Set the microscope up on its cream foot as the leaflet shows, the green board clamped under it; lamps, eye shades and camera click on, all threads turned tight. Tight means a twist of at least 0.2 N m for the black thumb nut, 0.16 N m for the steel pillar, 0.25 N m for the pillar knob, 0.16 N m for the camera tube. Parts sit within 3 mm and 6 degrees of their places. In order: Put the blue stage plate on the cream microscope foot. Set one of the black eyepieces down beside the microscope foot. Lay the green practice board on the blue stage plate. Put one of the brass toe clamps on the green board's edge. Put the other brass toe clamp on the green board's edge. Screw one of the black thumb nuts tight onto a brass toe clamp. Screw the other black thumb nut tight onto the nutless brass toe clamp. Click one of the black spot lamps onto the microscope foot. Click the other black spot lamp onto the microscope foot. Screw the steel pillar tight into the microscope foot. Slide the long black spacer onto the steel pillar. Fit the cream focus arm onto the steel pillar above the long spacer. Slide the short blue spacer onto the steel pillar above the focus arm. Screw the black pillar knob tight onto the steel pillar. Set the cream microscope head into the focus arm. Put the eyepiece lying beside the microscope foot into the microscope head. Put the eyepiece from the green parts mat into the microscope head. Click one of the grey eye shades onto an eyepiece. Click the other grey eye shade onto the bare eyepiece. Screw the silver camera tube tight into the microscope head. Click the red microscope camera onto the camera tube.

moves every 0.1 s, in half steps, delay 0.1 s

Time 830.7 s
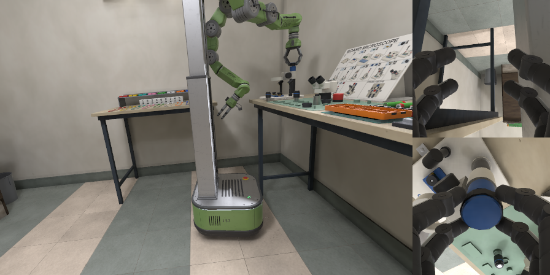C515 R646472589500600500588500452029t518477647i518522647m482523647r482478647e586411541 L521551600434574515479500402050t518533647i518467647m482467647r482533647e510450605

Ri500489496
Rt500506498i500492498m500491497r500508498
R498498498500524500500r500507498
R498498498500570500500
R498498498502604500500
R498498498502616498500
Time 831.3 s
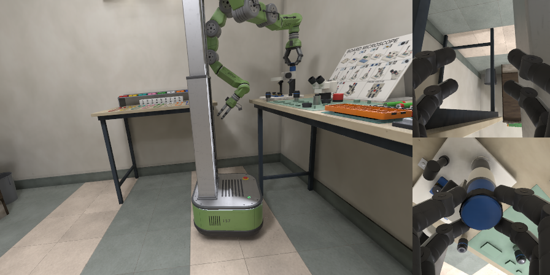C515 R646472589500600500567500426025t518479646i518520646m482521646r482480646e586412541 L521551600434574515479500402050t518533647i518467647m482467647r482533647e510450605

R498498498500618498500t500507498i500491497m500490497r500509497
R498498498500616500500t500508497i500489496m500488496r500511496
R498498498500616500500m500487496r500512496
R498498498500616500500t500508497
R498496498500618500500i500489496
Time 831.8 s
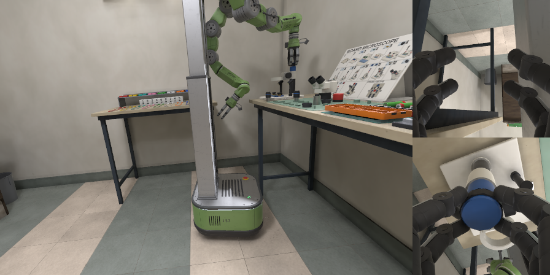C515 R646472589500600500466500406024t519480646i518520646m482520646r482480645e586416541 L521551600434574515479500402050t518533647i518467647m482467647r482533647e510450605

R498496498500618500500
R498498498500616498500
R498498498500616498500
R498498498500618500500
R498498498500618500500
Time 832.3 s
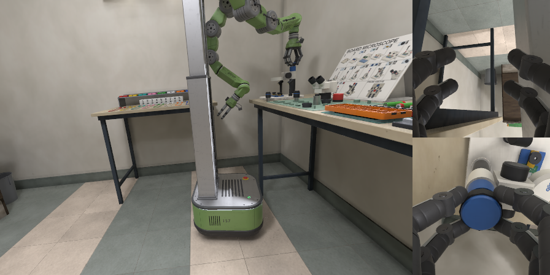C515 R646472589500600500400500497024t519480646i518520646m482520646r482480645e586420541 L521551600434574515479500402050t518533647i518467647m482467647r482533647e510450605

R497498496500616500500
R497498496500616500500
R498496498500616500500
R498496498500618498500
R497498496500618498500
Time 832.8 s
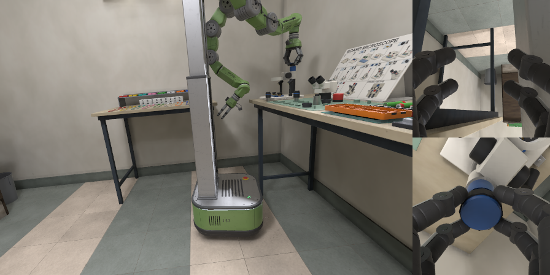C515 R646472589500600500442500581024t519480646i518519646m482520646r482480645e587422541 L521551600434574515479500402050t518533647i518467647m482467647r482533647e510450605

R497498496502616500500
R498498498502616500500
R498498498500618500500
R498498498500616500500
R498498498500616500500
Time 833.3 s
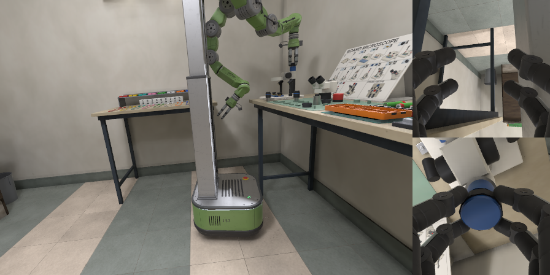C515 R646472589500600500554500584023t519480646i518519646m482520646r482480645e587424541 L521551600434574515479500402050t518533647i518467647m482467647r482533647e510450605

R498498498500616500500
R496498499500618500500
R496496499502592500500
R498496498502544500500
R498498498500512500500
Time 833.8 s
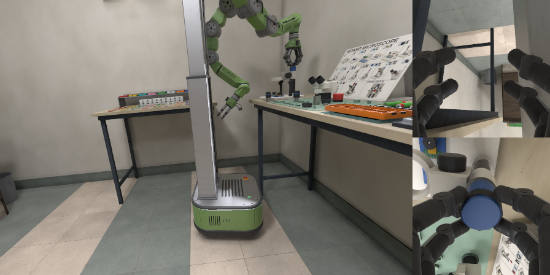C515 R646472589500600500599500517023t519480646i518519646m482520646r482480645e587424541 L521551600434574515479500402050t518533647i518467647m482467647r482533647e510450605

Rt499504498i501494498m501493497r501507498
Ri501494498m501493497r501507498
Rt500502499i501497499m501496499r501503499
Rt500501500i500499500m500499500r500501500
Rt500499500i500501500m500501500r500499500
Rt500499500i500501500m500501500r500499500
Rt500498500i500502500m500502500r500498500
Rt500497500i500503500m500502500r500497500
Rt500492500i500509500m500509500r500492500
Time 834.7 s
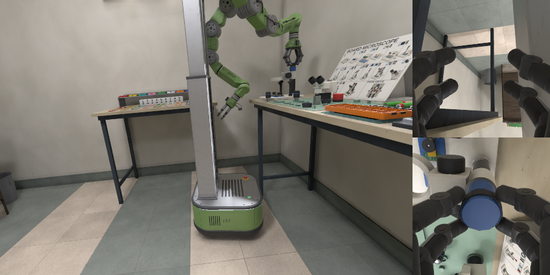C515 R646472590500600500599500515029t519477646i518522646m482523646r482478646e587424542 L521551600434574515479500402050t518533647i518467647m482467647r482533647e510450605

Rm500510500r500492500
Rm500507500
R497498496t500498500m500502500
R497498496500494500500t500500501
R498498498500482500500t500500501r500500501
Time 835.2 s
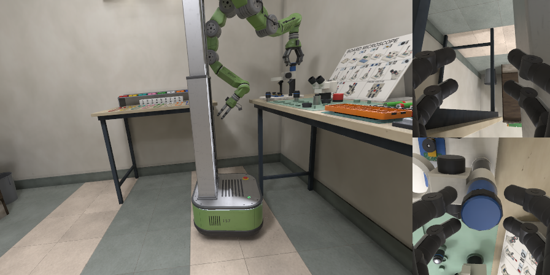C515 R646472590500600500599500515045t519470646i518530646m482531646r482469646e587424542 L521551600434574515479500402050t518533647i518467647m482467647r482533647e510450605

R498498498500454500500
R498498498500418500500
R497498496500394500500
R498498498502386500500
R497500496500386500500i500500501
